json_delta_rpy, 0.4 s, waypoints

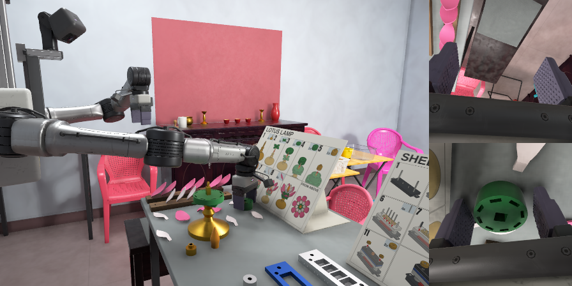R 680 -390 801, 0 0 -100, -95 -31 0, 74. L 448 -18 1077, 0 0 -100, 0 100 0, 94. Base. Camera 66 -1083 1178, 56 81 -17, 82 -57 0

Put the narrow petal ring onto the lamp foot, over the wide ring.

{"right": {"position": {"x": -0.5, "y": -0.3, "z": 0.6}, "grip": 0.18}}
